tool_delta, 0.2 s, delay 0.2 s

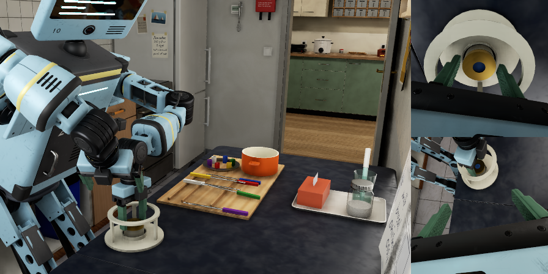R -204 384 941, 4 79 61, 100 0 -7, 110. L -196 566 1123, 1 100 -1, 58 0 82, 66. Base. Camera 1369, 1 27 96, 100 -2 0

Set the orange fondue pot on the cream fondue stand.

R500500500 L501537431500500490500 B500500500
